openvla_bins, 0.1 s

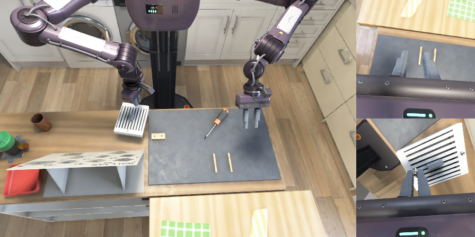R -185 -75 992, -4 49 87, -45 77 -46, 8. L 273 23 839, 5 93 36, -99 8 -8, 28. Base. Camera 1000, 4 -49 -87

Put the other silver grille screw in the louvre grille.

123 125 136 128 128 128 0 128 128 128 128 128 128 64 128 128 128
